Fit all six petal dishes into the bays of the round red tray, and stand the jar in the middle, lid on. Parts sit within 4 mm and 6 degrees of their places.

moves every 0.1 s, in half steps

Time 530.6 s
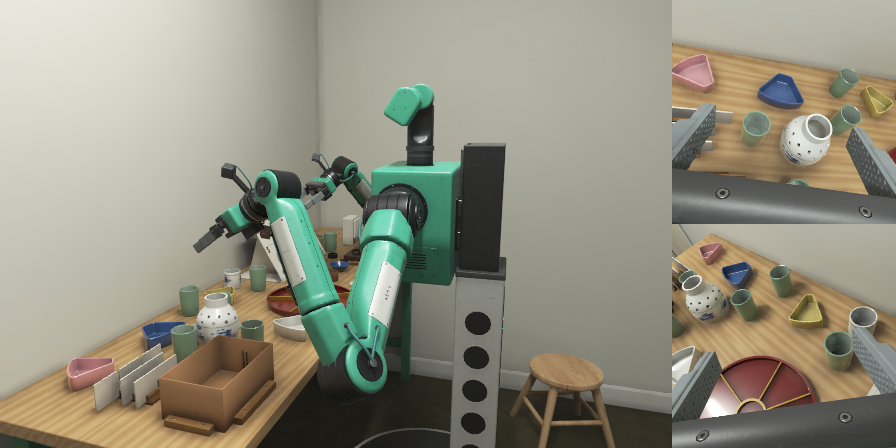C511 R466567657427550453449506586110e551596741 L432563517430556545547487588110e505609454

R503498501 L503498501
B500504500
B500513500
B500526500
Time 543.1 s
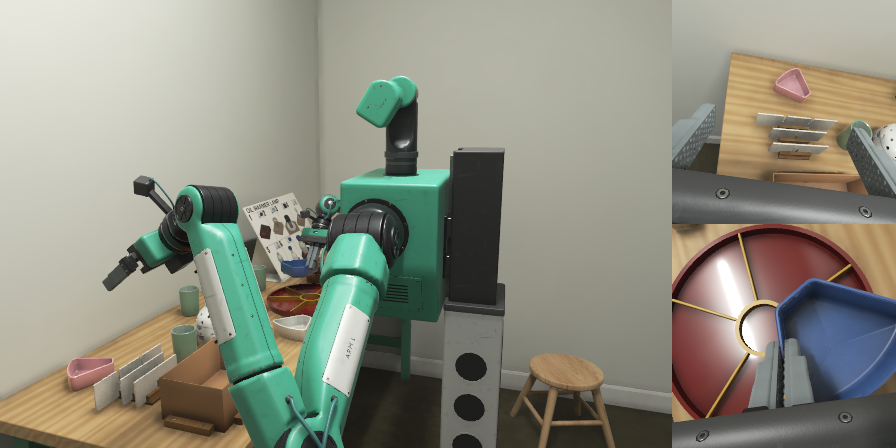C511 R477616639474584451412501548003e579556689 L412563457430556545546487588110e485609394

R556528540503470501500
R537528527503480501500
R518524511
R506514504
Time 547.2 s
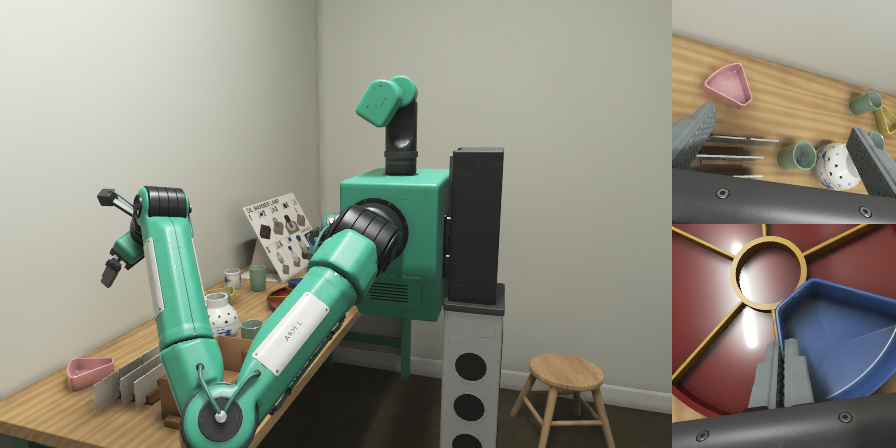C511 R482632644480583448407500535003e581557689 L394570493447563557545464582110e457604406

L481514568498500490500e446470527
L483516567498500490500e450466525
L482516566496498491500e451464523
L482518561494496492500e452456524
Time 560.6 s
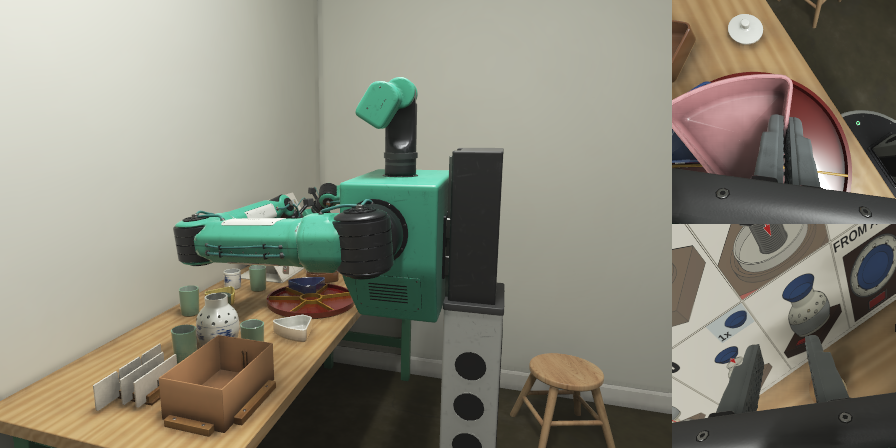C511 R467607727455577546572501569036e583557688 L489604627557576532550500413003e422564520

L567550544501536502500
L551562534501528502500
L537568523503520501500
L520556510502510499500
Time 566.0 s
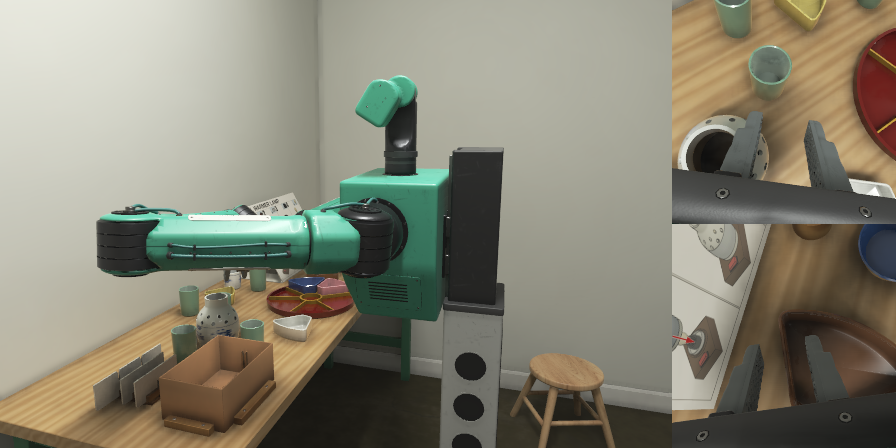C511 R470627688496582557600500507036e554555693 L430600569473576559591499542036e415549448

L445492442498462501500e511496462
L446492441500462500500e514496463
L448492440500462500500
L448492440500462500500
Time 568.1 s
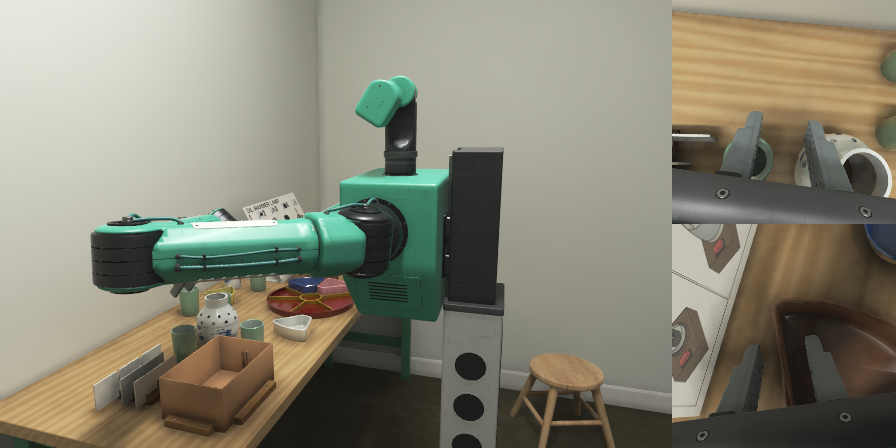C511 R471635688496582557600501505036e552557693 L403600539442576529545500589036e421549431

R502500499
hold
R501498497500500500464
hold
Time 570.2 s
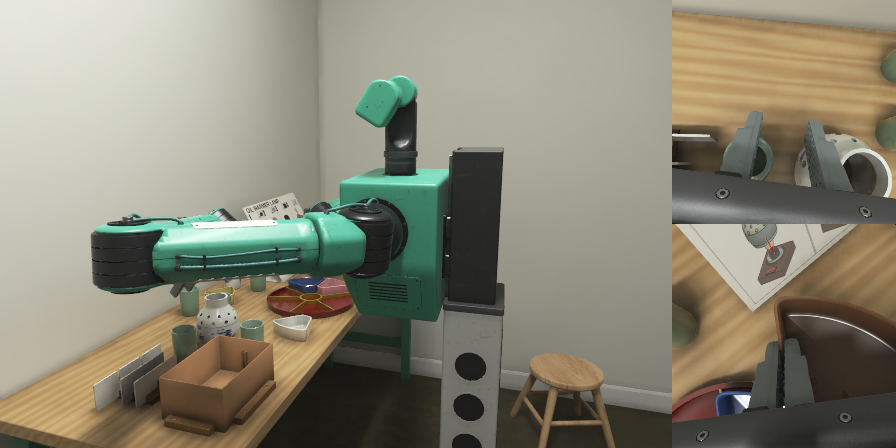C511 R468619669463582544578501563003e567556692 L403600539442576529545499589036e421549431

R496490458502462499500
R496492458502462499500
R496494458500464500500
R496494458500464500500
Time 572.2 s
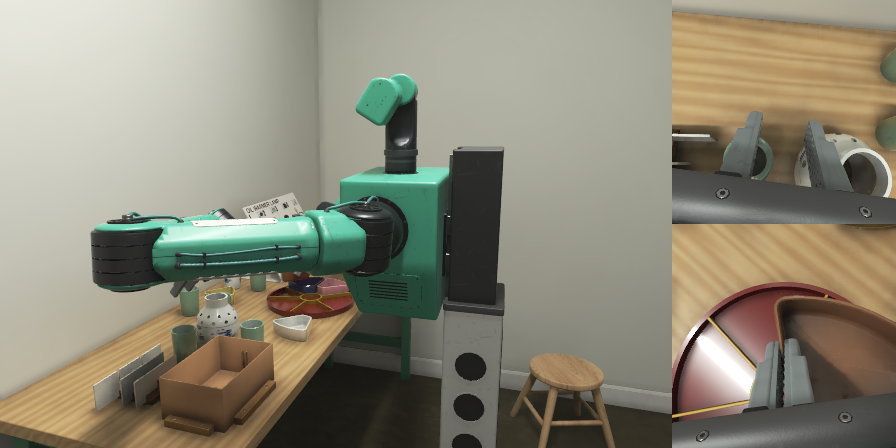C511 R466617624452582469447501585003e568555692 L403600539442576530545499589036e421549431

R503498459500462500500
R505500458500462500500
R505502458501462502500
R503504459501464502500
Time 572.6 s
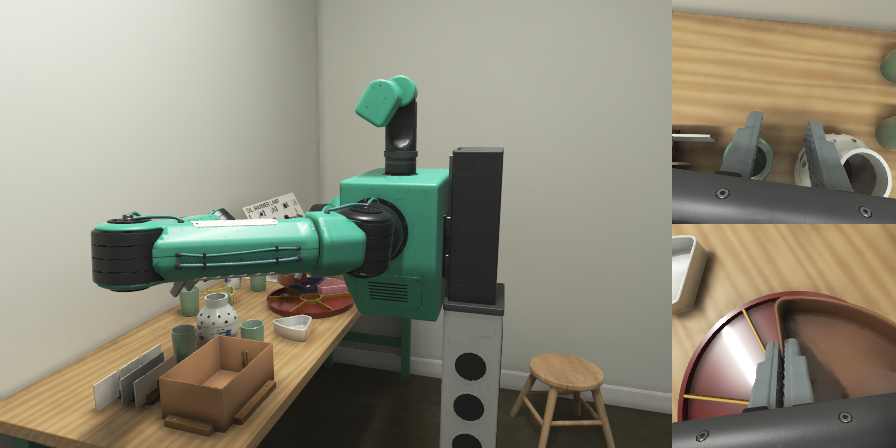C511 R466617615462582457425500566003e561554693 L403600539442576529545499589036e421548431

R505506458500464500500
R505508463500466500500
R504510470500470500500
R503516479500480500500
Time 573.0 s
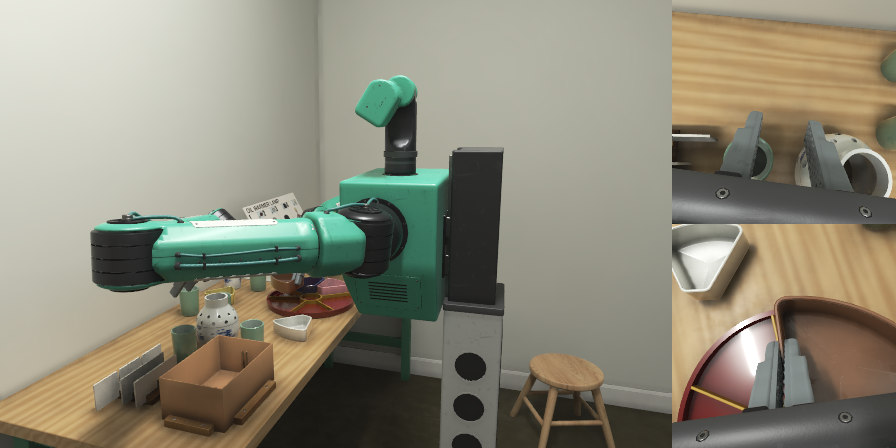C511 R467619607474582448411501546003e552554693 L403600539442576529545499589036e421549431

R503518488501490502500
R502510495
hold
hold
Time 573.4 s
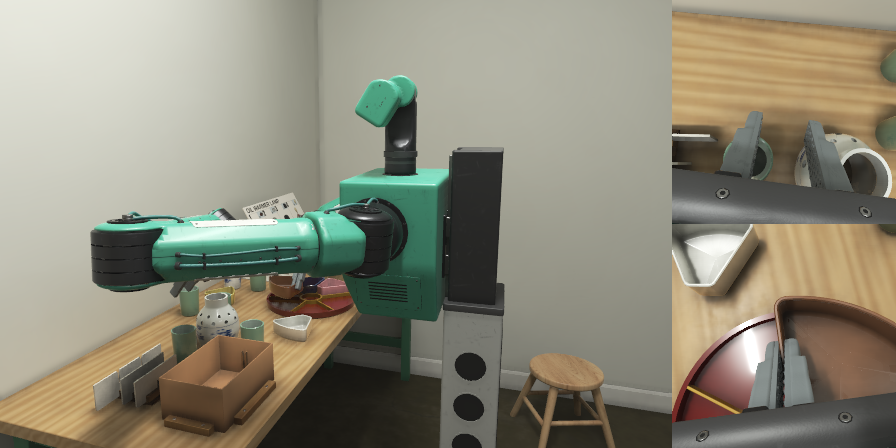C511 R467622606476582447409500542003e549555693 L403600539442576529545499589036e421549431

R502498499
R502500499e491492500 Le500500500
R502512499504498498500e482494499
R502526499505496497500
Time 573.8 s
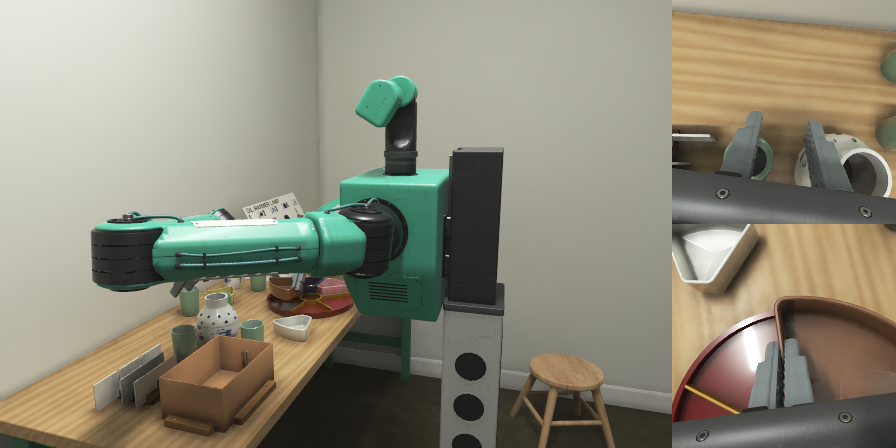C511 R467623606477582448409500541003e548554693 L403600539442576529545499589036e421548431

R502536499
R501538497
R502532499
R502522499502500499500
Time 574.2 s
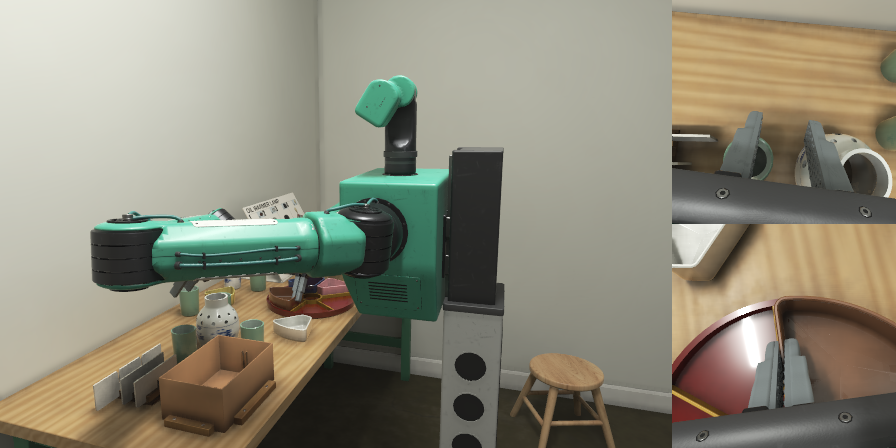C511 R467632606478583449408501540003e545556693 L403600539442576529545499589036e421548431

R502510499
hold
R502498499
hold
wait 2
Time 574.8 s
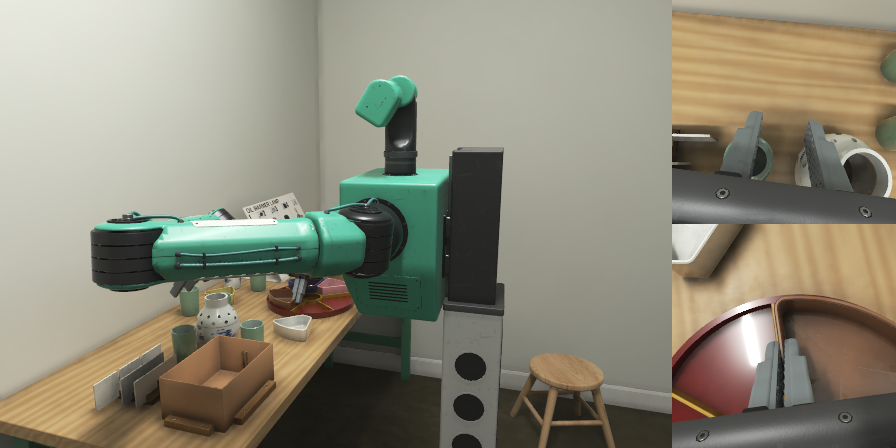C511 R467633606479583449408501540003e544557693 L403600539442576529545499589036e421548431

R502498499500500500519
hold
hold
hold
R501490497
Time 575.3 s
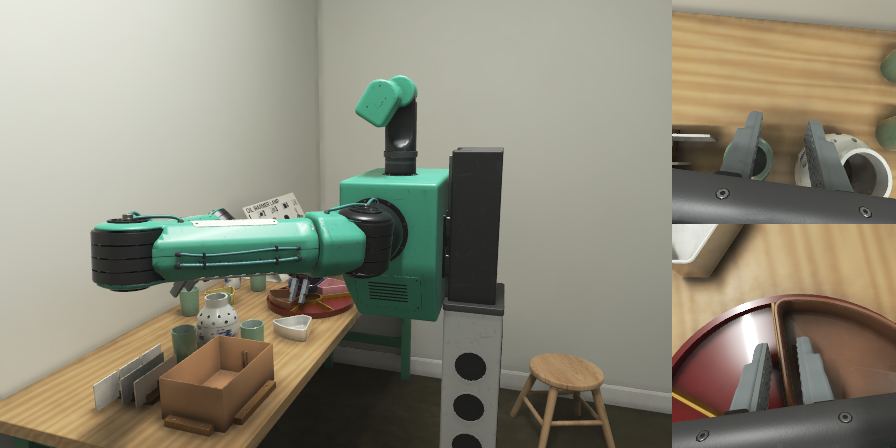C511 R467633606479583449408501540022e544557693 L403600539442576529545499589036e421548431

R501474497
R496460500500506500500
R486452504500518500500
R479458507498528501514
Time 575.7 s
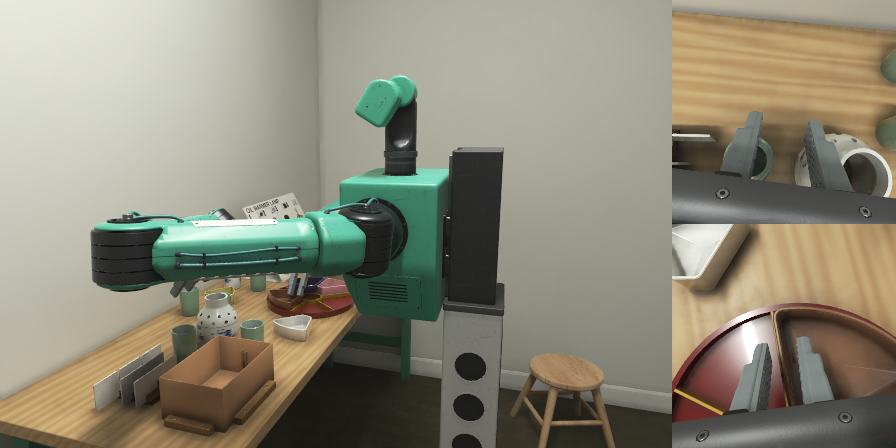C511 R466626606476583450411501545022e546555693 L403600539442576529545499589036e421548431

R473472508499534503500e499490498
R469484510501538502500e488490499
R468490512500540500500
R470494512498538501500
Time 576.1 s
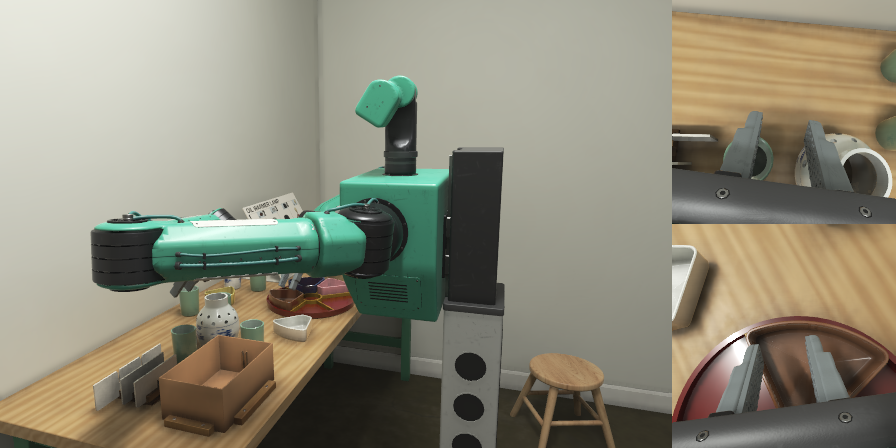C511 R459622609463583458426501568036e546553693 L403600539442576529545499589036e421548431

R470496512499538503500
R471496513501540502500
R471496513500540500500
R470498512498540501500
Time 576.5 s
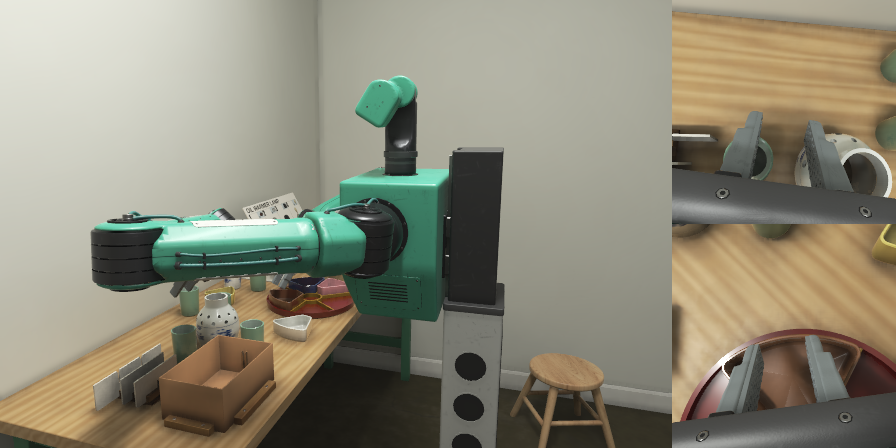C511 R452621612452583470448501586036e542554693 L403600539442576529545499589036e421548431

R471500513501540502500e467504500
R474500514501540502500e461502496
R473498513501538502500
R473500513501538502500
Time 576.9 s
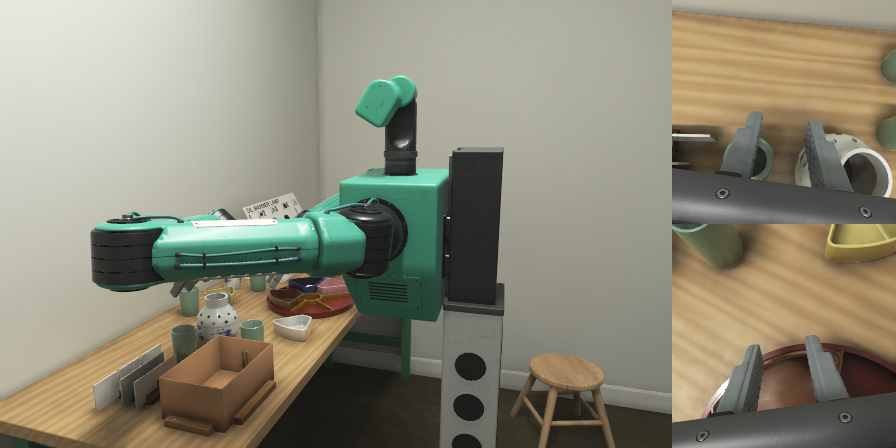C511 R447621614446582483472501596036e535555692 L403600539442576529545499589036e421548431

R474500514501540502500
R474500514500540500500
R474500514500538500500
R475500514501538502500e449506486
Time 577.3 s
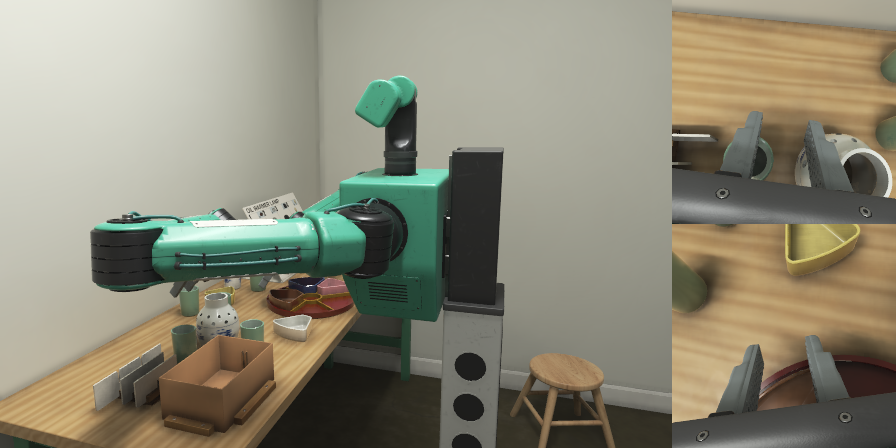C511 R440622618443582502504501600036e526558690 L403600539442576529545499589036e421548431

R475502514501540502500e448502487
R475502514501540502500
R476500515501538502500
R478500515501538502500
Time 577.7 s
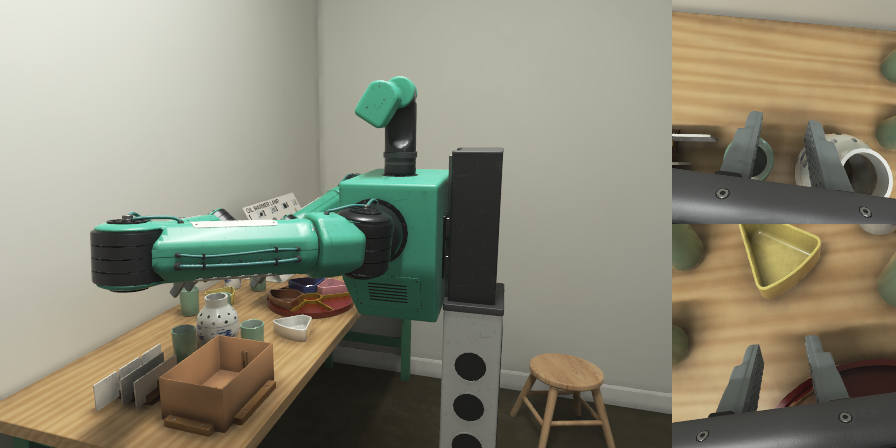C511 R434622621445581518533501595036e515559687 L403600539442576529545499589036e421548431

R478502515501538502500
R475502514501538502500
R477502513502540499500e447504476
R477500513502540499500
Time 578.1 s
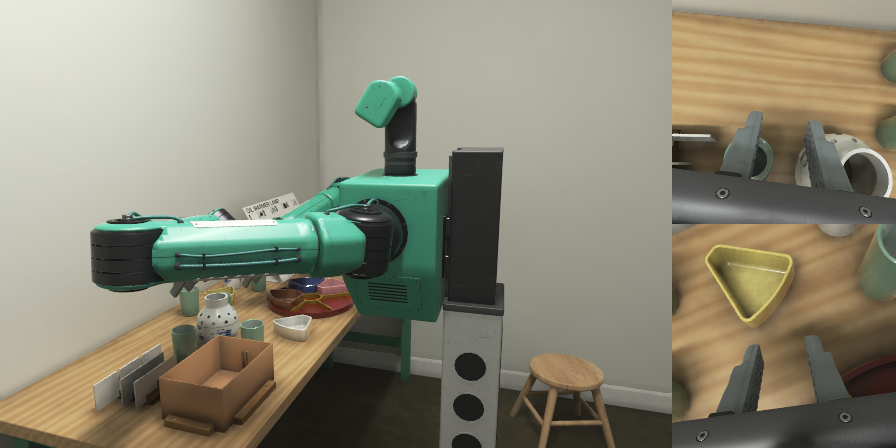C511 R429623624451581532555501583036e505561682 L403600539442576529545499589036e421548431

R478500515501538502500
R480502514501538502500
R480502514503538501500
R479502512503540501500
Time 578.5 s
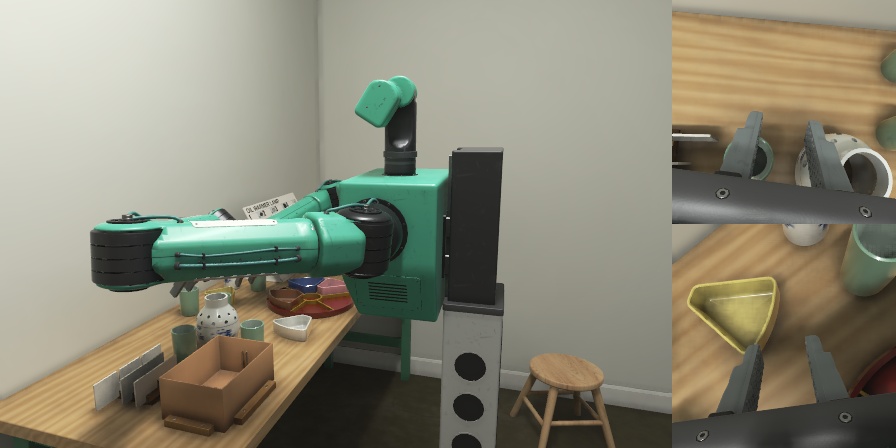C511 R424624627464581546579500561036e496563677 L403600539442576529545499589036e421548431

R479504512501540502500e461510474
R481504511500538500500e464504475
R481502511500538500500
R481504511503536501500
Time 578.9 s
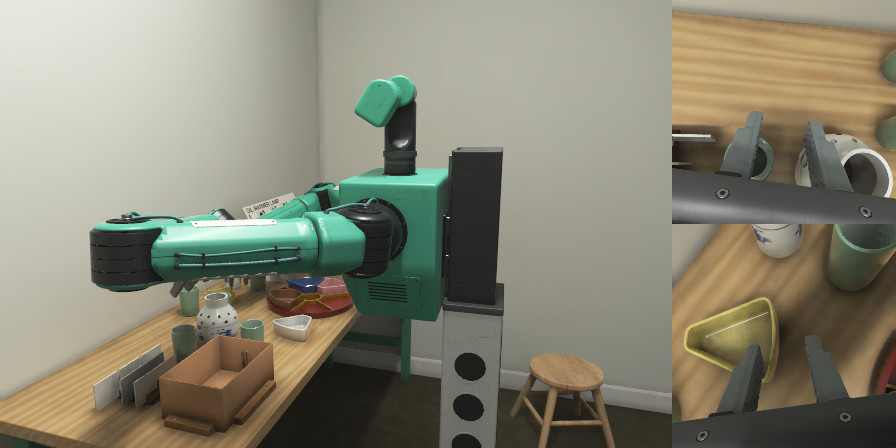C511 R419625630479581555593500535036e489565671 L403600539442576529545499589036e421548431

R484506509503534501500e468506473
R488506508500526500500e471496476
R492504506500518500500e479488483
R497502503501510502500e486490489
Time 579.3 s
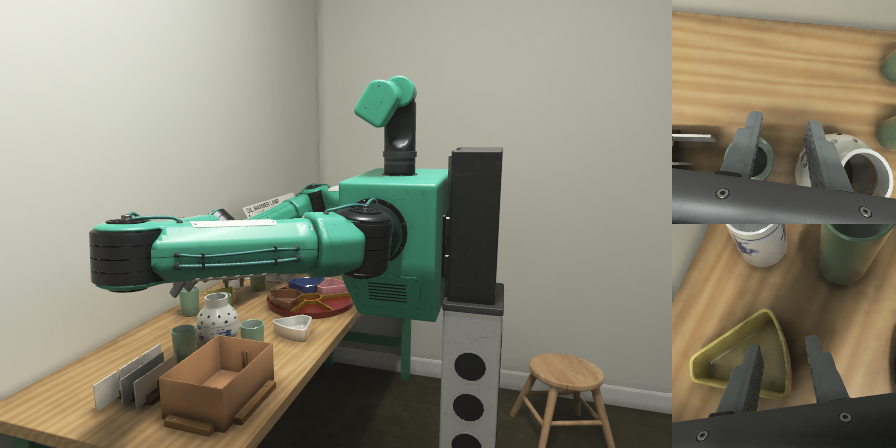C511 R416627631491580559599500516036e483565666 L403600539442576529545499589036e421548431

hold
R502500499500500500500
R502498499
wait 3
R503498501
hold
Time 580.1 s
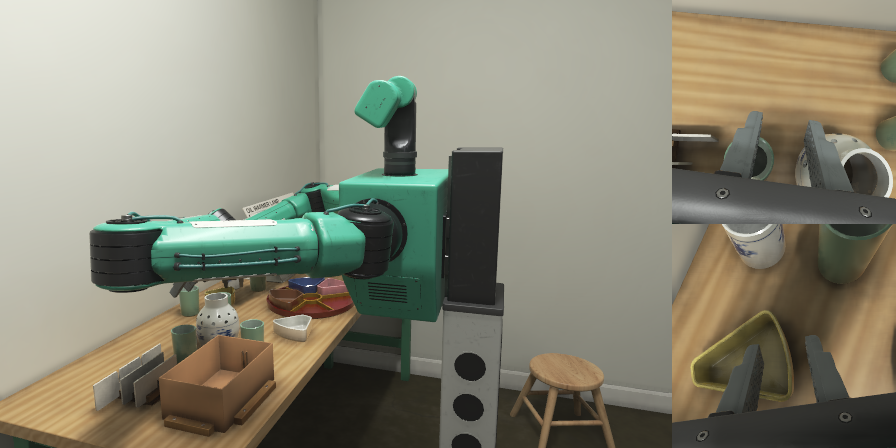C511 R416627631491580559599500514036e483564666 L403600539442576530545499589036e421548431

hold
hold
R504508498
R504516498
R502526499
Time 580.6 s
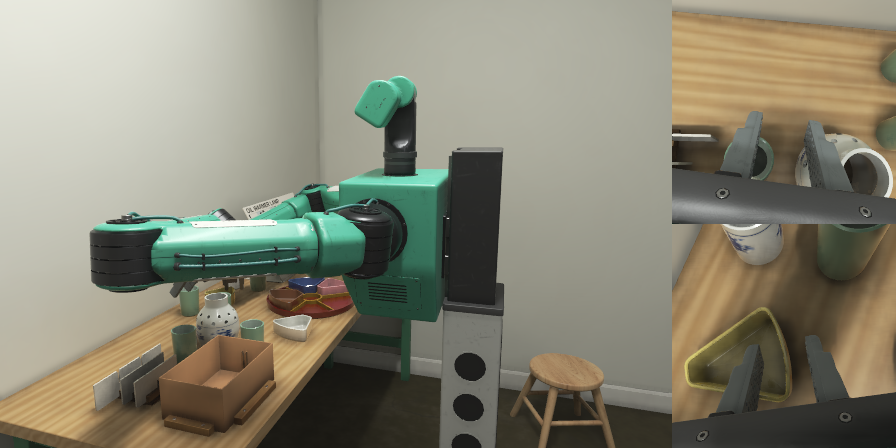C511 R416629631491580559599500514036e483565666 L403600539442576530545499589036e421548431

R502530499
R502528499
R503518501
hold
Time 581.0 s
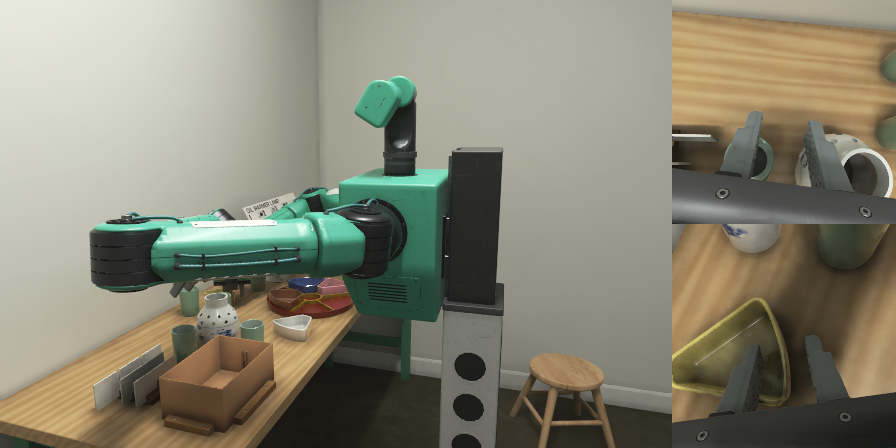C511 R416635631491580559599500514036e482568665 L403600539442576530545499589036e421548431

R502500499
R502498499500500500464
hold
hold
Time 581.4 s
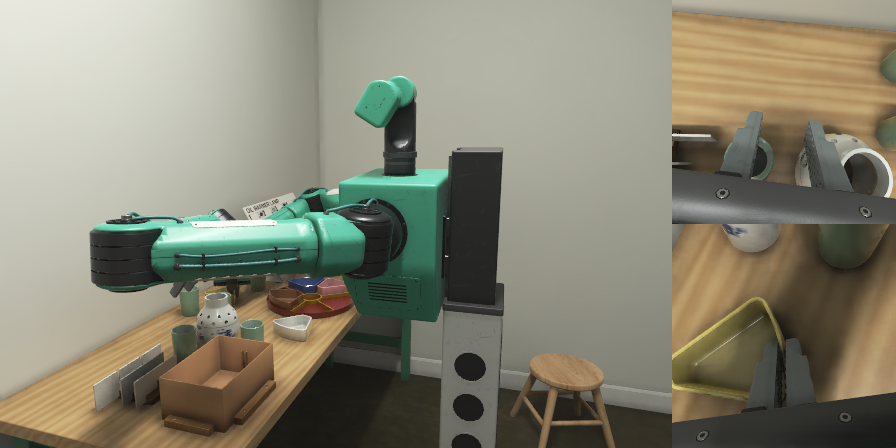C511 R416635631491580559599500514004e482568665 L403600539442576530545499589036e421548431

hold
hold
hold
R502482499
R503468501500496500500
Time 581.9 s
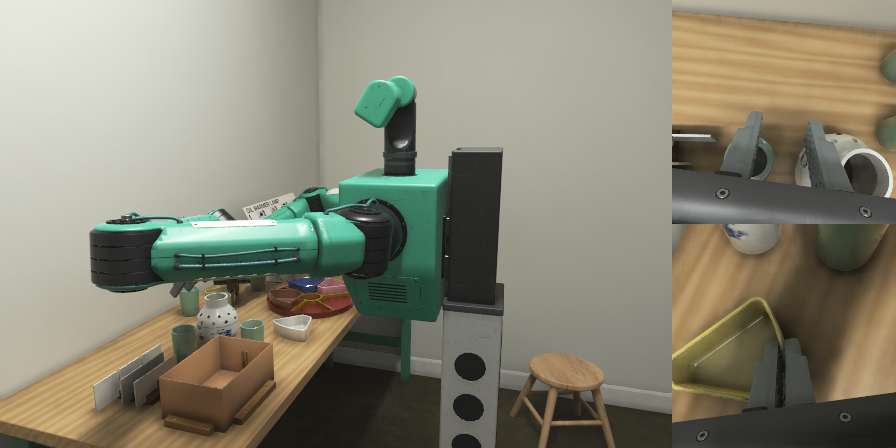C511 R416633631491580559599500515004e482568665 L403600539442576530545499589036e421548431

R508462503500484500500
R513468505500472500500
R515474509500464500500
R515480509500462500500
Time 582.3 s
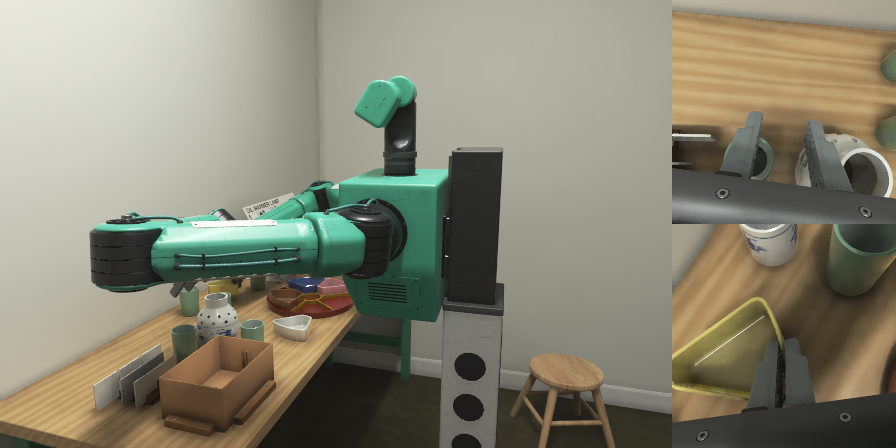C511 R418627633479580556593500536004e488563670 L403600539442576530545499589036e421548431

R515484509500462500500
R514484507500462500500e544480533
R516488506500462500500e546480532
R518488505501462502500e550486532
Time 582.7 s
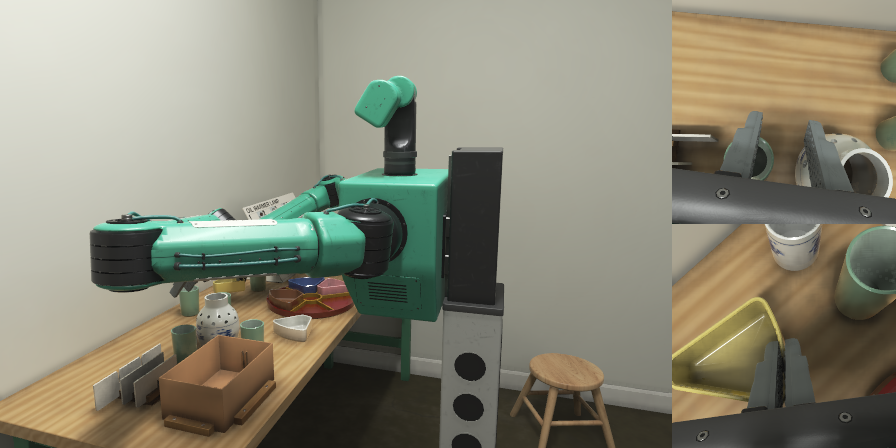C511 R421624634464580548579500561004e497559677 L403600539442576530545499589036e421548431

R516488506501462502500e552486531
R515490504500462500500
R517490503500460500500
R517490503500460500500
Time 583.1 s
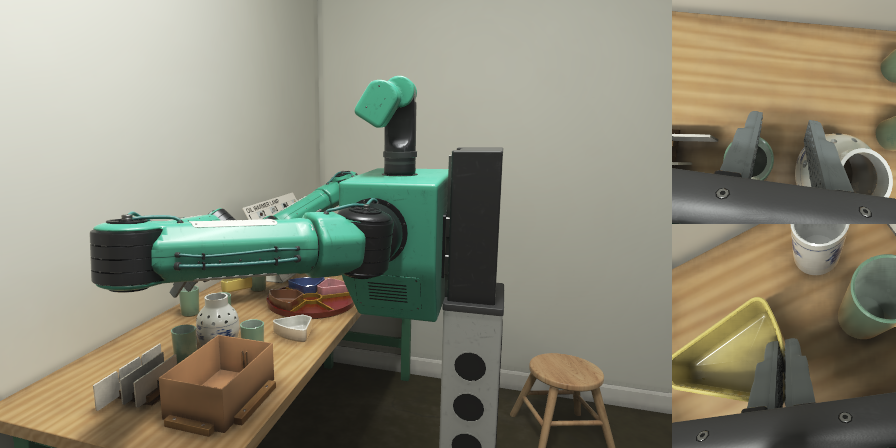C511 R424622635451580536558500581004e508556684 L403600539442576530545499589036e421548431

R518490505500462500500
R520492504498462501500
R519492502498462501500
R519490502500462500500
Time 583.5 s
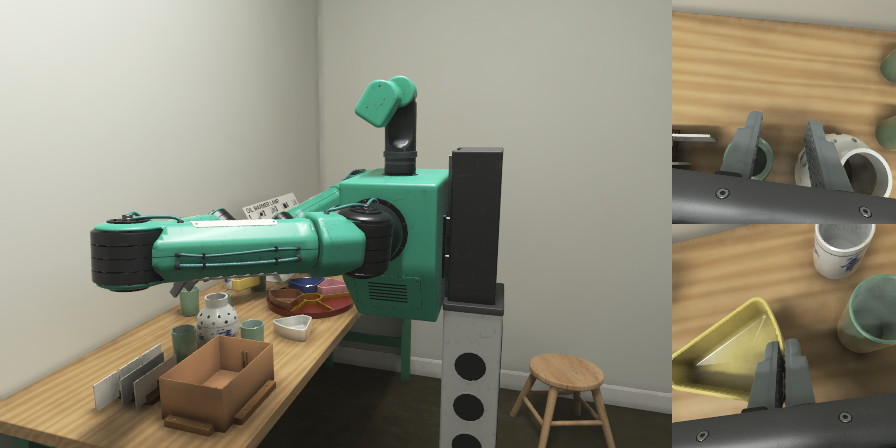C511 R428621636443580520533500594004e522555689 L403600539442576530545499589036e421548431

R519490502500462500500e554488512
R519492502500462500500e554486512 Le499506503
R520492504500462500500
R521494503500462500500
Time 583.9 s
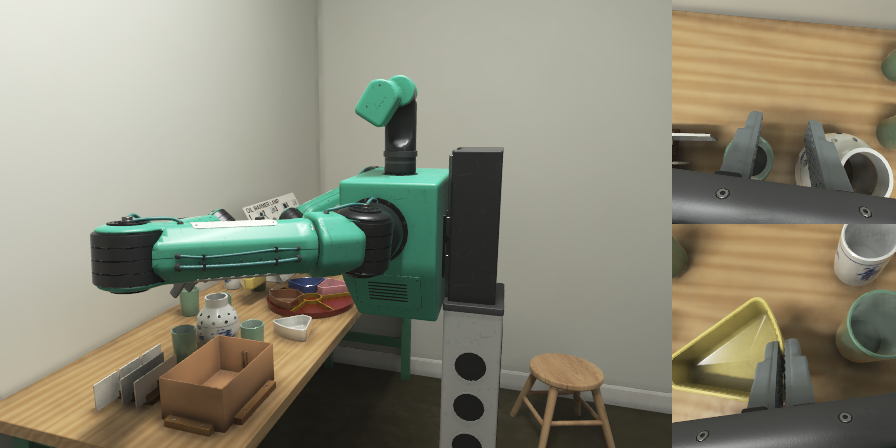C511 R432620637440580503505500600004e534553692 L403600539443576529545499589036e421549431

R521492503500462500500 L502496499500500500500
R521492503500462500500
R521492502498462501500
R521494502500460500500
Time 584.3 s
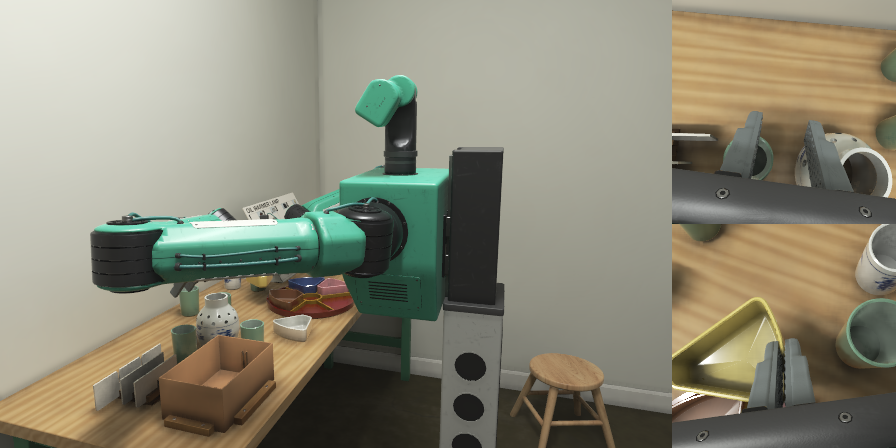C511 R436619638441579486477500597004e545552693 L403600539443577529545500589036e421549431

R521494503500460500500
R523494503500462500500
R523496503500462500500
R523496503500460500500
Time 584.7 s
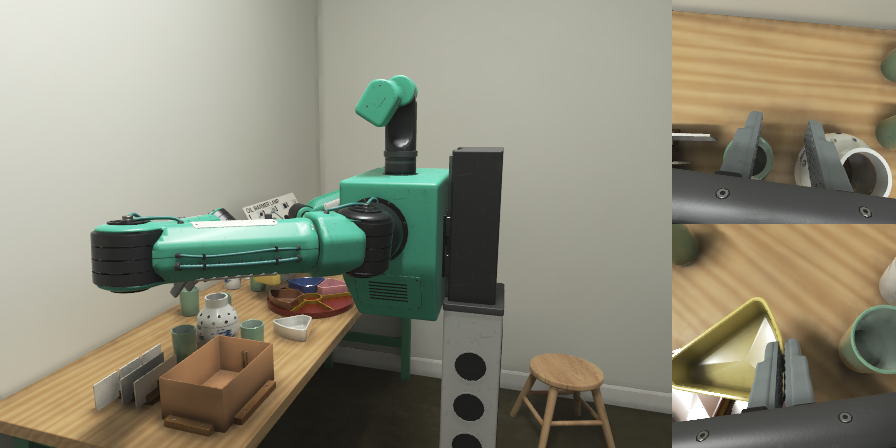C511 R440618639447579470450500586004e552552693 L403600539443576529545500589036e421549431

R523496503500460500500 L501498497
R525498502500462500500
R525500502500462500500
R526502504500460500500e499496498
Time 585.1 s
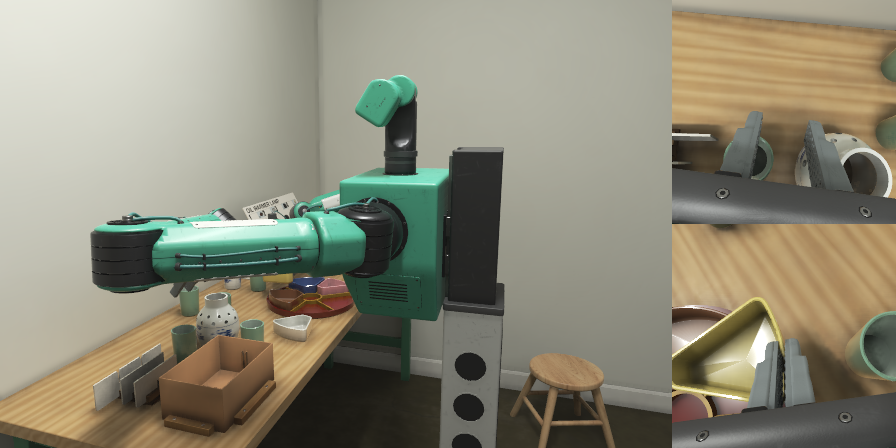C511 R445618640458579456427500569004e555553693 L403600539443576529545500589036e421549431

R523504503500462500500
R519508502501468502500
R514514502500480500500
R509516500500490500500
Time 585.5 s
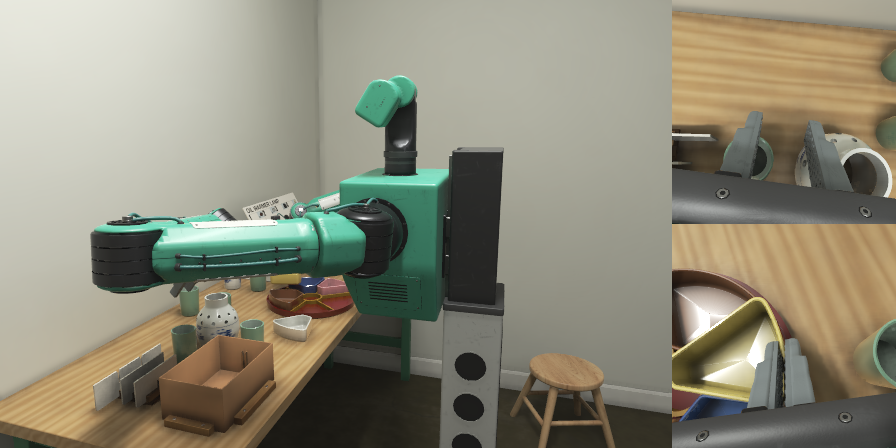C511 R448620641466579449416499554004e554553693 L403600539443576529545500589036e421549431

R505512497
hold
hold
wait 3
R501496497500498500500
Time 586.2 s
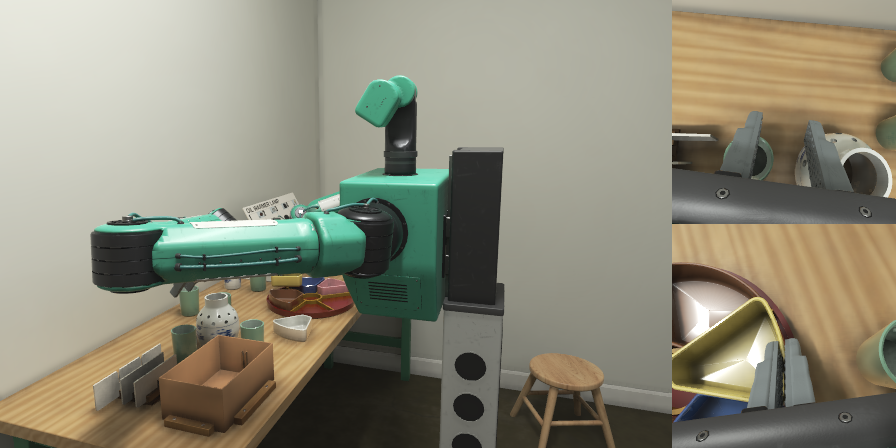C511 R449622641467579448415499553004e554554693 L403600539443576529545500589036e421549431

hold
hold
hold
R498512496
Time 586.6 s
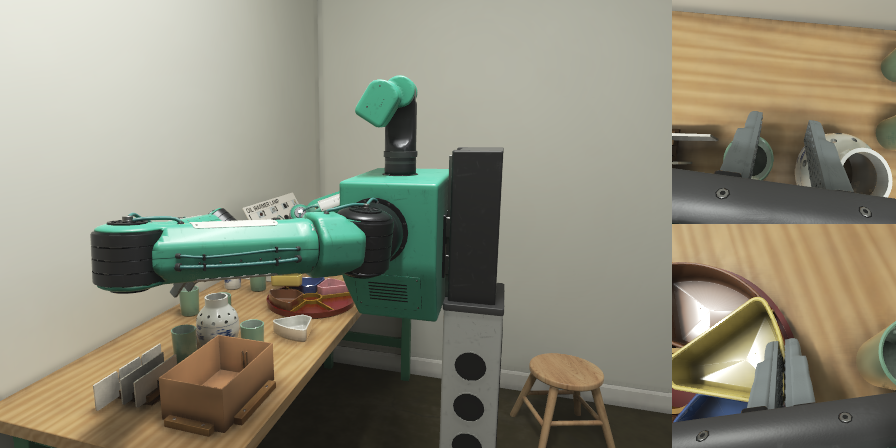C511 R449622641468579448414499552004e554554693 L403600539443576529545500589036e421549431

R497528495501502497500
R498538496
R501538497
R502532499
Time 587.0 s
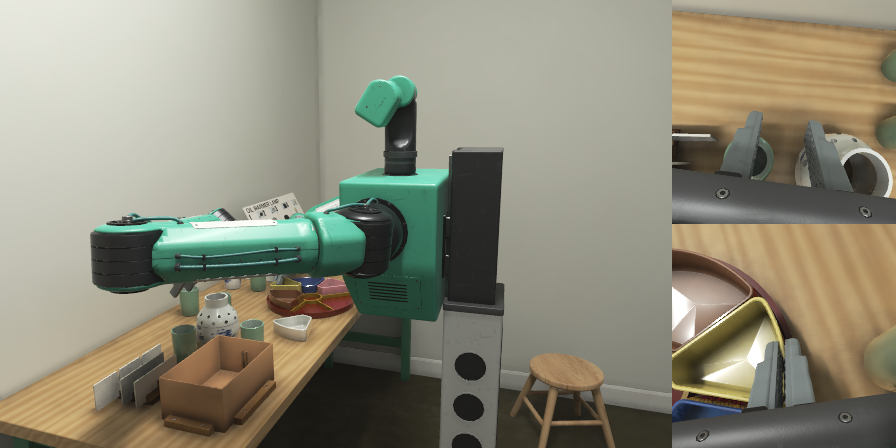C511 R448630641468580449415500552004e551555693 L403600539443577529545500589036e421549431

R502522499
R502510499
hold
R503502497
hold
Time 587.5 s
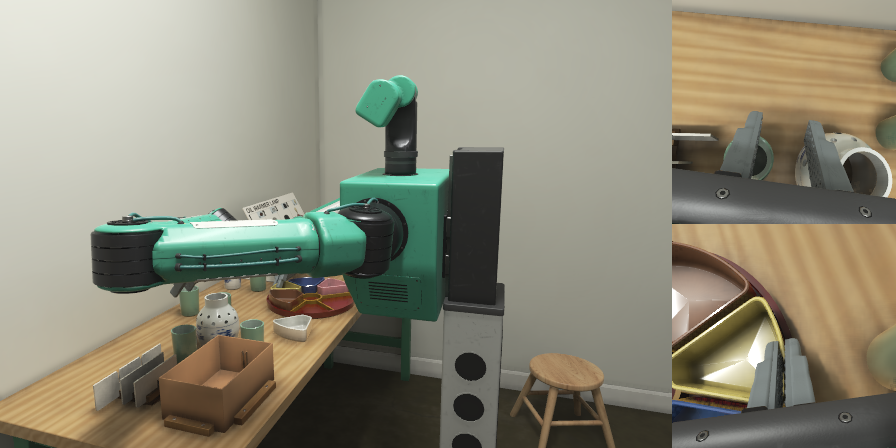C511 R448632641468579448415500553004e550556693 L403600539443576529545500589036e421549431

R502498499500500500500
hold
hold
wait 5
R502498499500500500518
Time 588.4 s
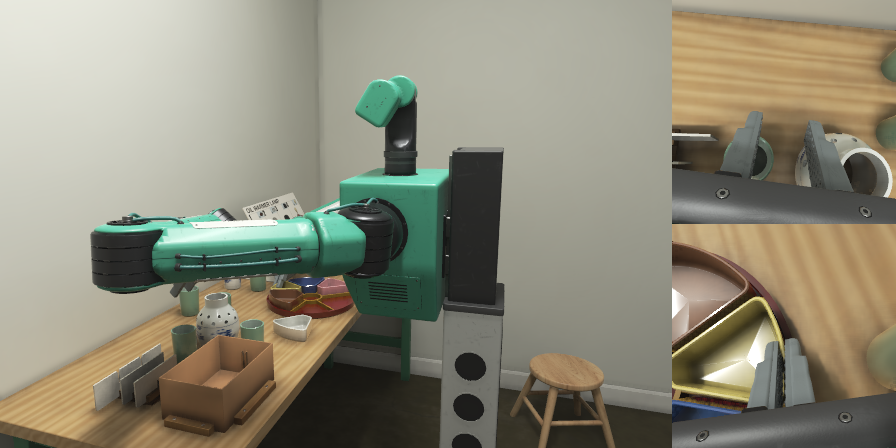C511 R448632641468579448415500553004e550556693 L403600539443576529545500589036e421549431

hold
hold
hold
hold
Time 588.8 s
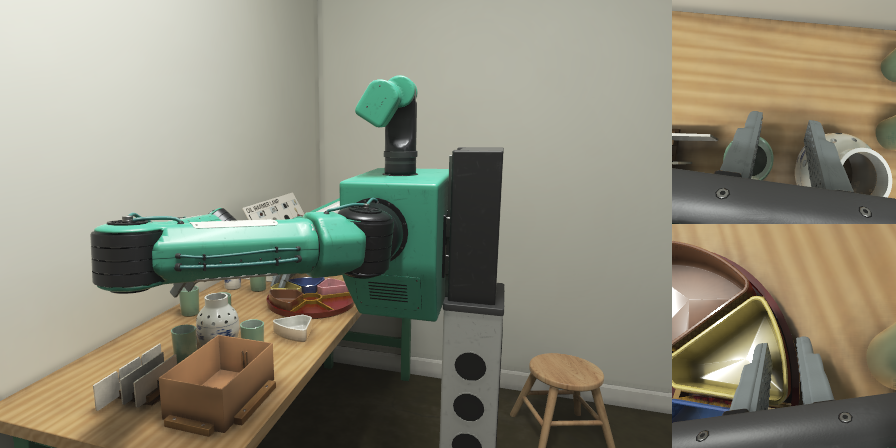C511 R448632641468579448415500553022e550556693 L403600539443576529545500589036e421549431

R501488497 L499498487
R500476496502500499500 L496496471
R503454505502506499500 L490494445500502500500
R506430523500516500514 L485494414
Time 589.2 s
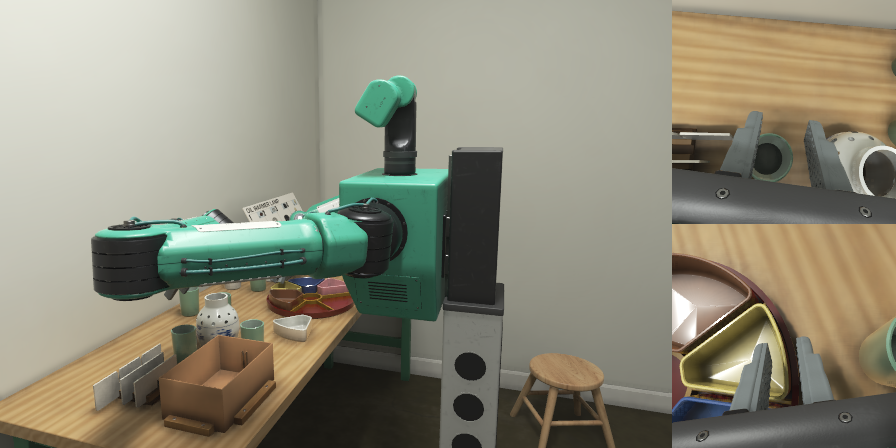C511 R448628642467580449416500554022e552555693 L402599533443577529545500589036e424549425

R509424540500526500500 L481494396499502498500e570502398
R511436552500534500500 L479492388499502498500e583500394
R511452561498538501500 L478492389499504498500e592504398
R511460563498538501500 L478494391e594512408
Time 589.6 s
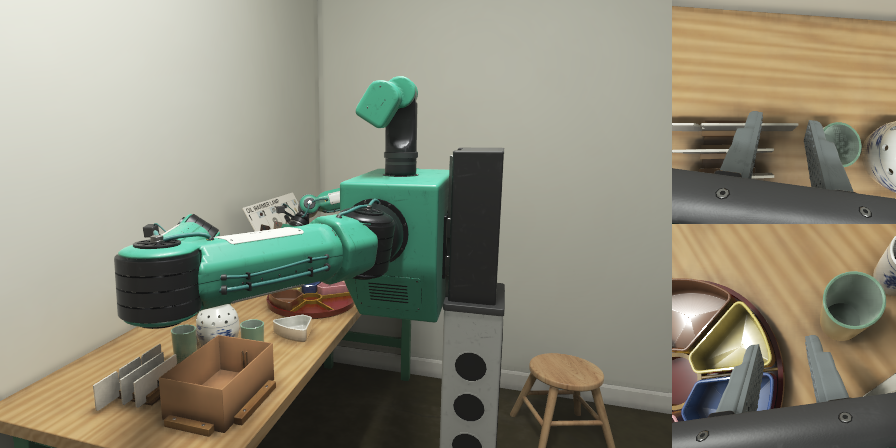C511 R450613654455579459433500574036e565554692 L397598507445577531548499588036e442550402

R512462565500538500500 L478494389e598512417
R512462565501538502500 L478494389498502501500
R513464562501538502500 L478494391
R513464562500538500500 L478492389499502498500
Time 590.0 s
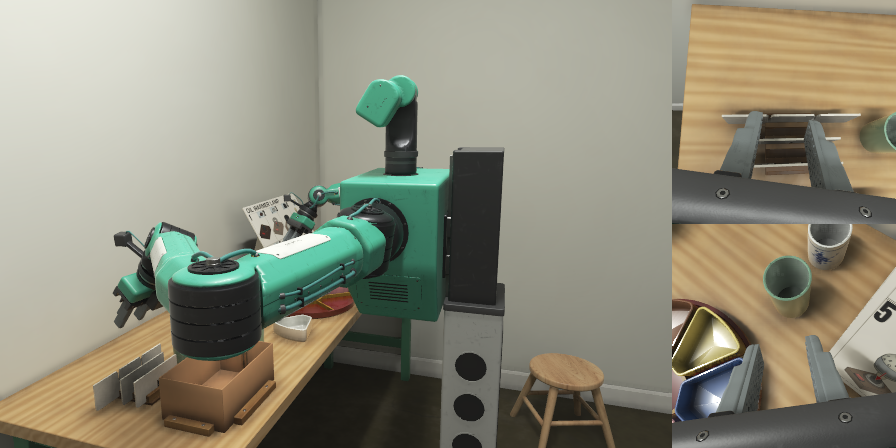C511 R453605668445579473457500590036e575555690 L393597484445578531549500587036e464553386

R514466564500540500500 L478492389499502498500
R515466566501540502500 L478492391499502498500
R513466562501536502500 L481494396497502499500
R513470556500532500500 L482494405
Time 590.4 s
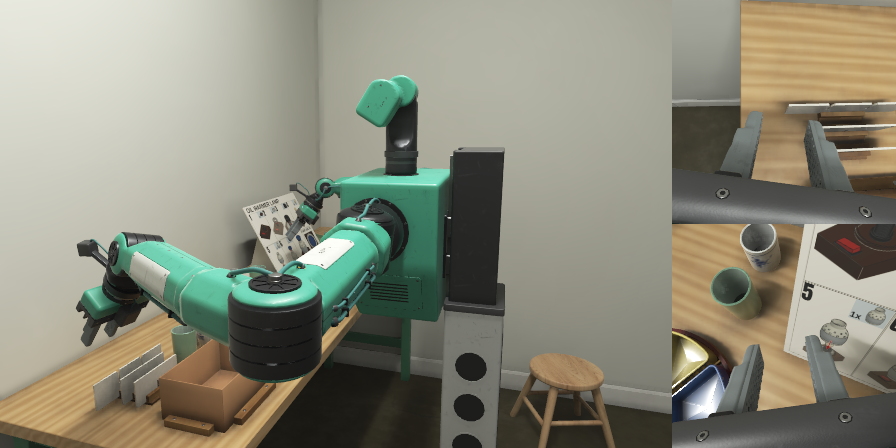C511 R455599680439578487480500598036e582556688 L389596464447578531550500586036e482556379

R511478543500526500500 L486496427500502500500
R509484529500518500500 L491496451500502500500e524508495
R505490515502510499500 L495496474e510506498
Le499504503
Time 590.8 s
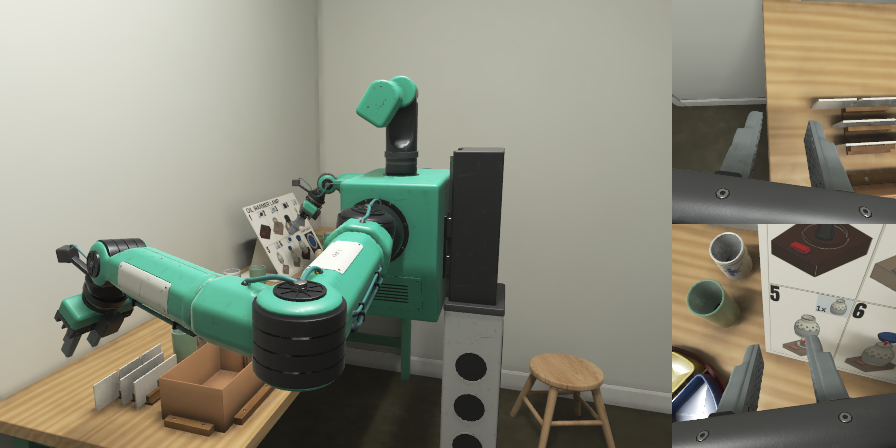C511 R456596687438579497495500600036e584556688 L386595452447579532551500586036e488557377

hold
hold
hold
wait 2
R503500501
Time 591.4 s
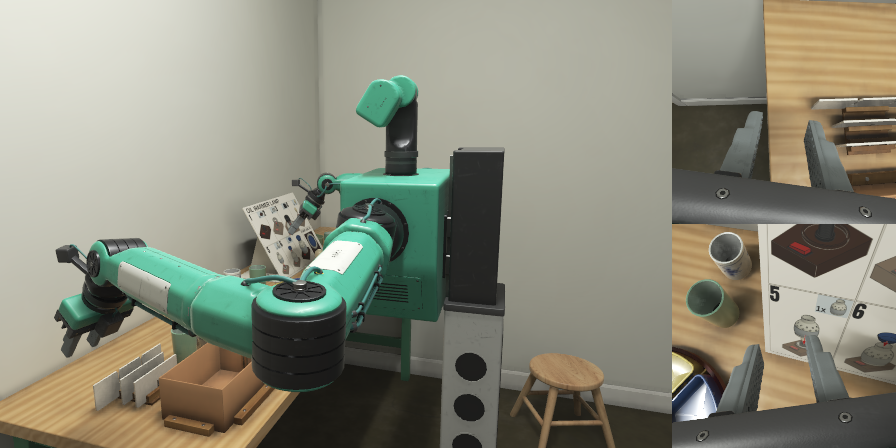C511 R456596687438579497495500600036e583556688 L386595452447579532551500586036e488557377

hold
hold
hold
B500498500
B498492500
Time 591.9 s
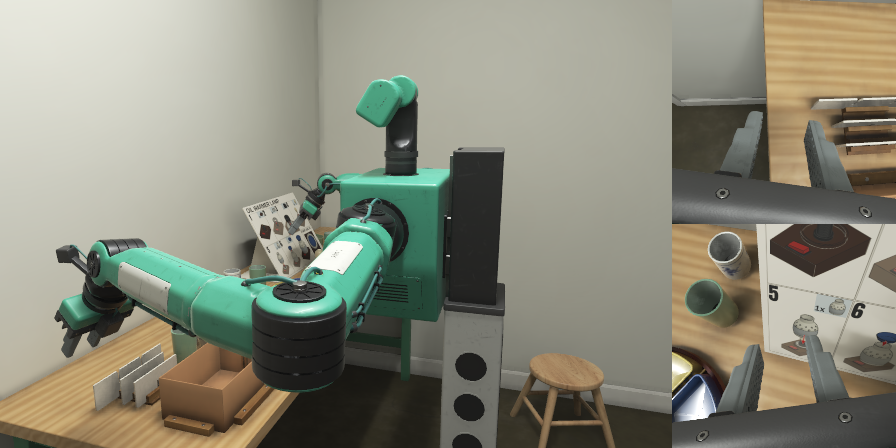C511 R457596688439579497495500600036e584556688 L386595452447579532551500586036e488557377

B497483500
B495475500
B493467501
R503500503 L503496503 B492459501
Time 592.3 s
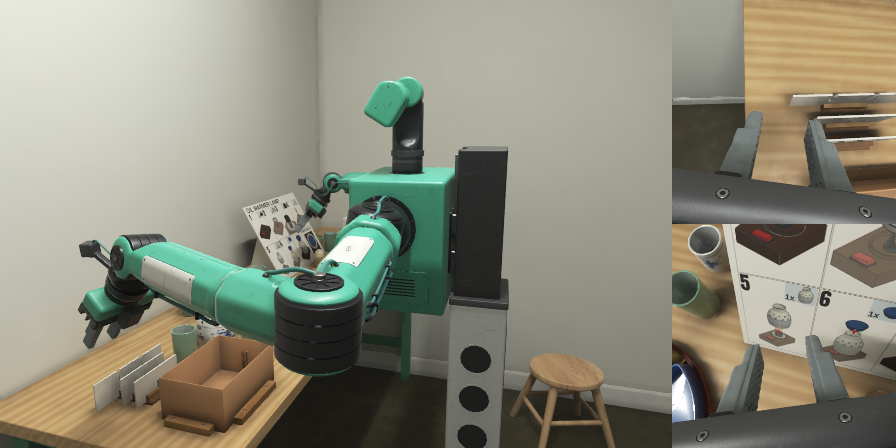C511 R462596698439579497495500600036e589556696 L392595463447579532551500586036e493557386

B491452500
B489447500
B488442501
B488438501
